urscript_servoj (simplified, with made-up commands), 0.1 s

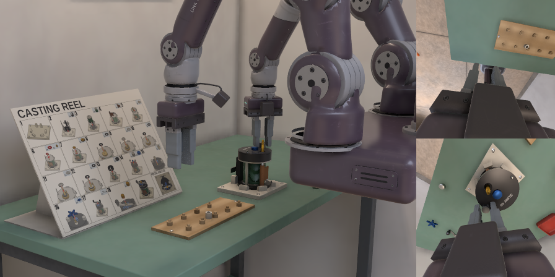R joints 14 31 30 85 0 35 -152, 464 -292 976, -1 0 -100, 67 74 -1, 23. L joints 0 7 33 111 0 29 0, 369 189 1033, 0 0 -100, -1 -100 0, 32. Torso joints 797. Base. Camera -401 1183 1348, 57 -80 -21, -81 -58 1
right: servoj([0.2504, 0.5359, 0.5255, 1.4810, -0.0003, 0.6087, -2.6547])
right: rq_move(193)
left: servoj([0.0009, 0.1144, 0.5845, 1.9369, -0.0064, 0.5079, -0.0017])
left: rq_move(169)
set_torso([0.797])
set_base([0.000, 0.000, 0.0000])

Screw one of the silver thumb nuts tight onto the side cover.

right: servoj([0.2505, 0.5347, 0.5260, 1.4822, -0.0002, 0.6082, -2.7135])
right: rq_move(217)
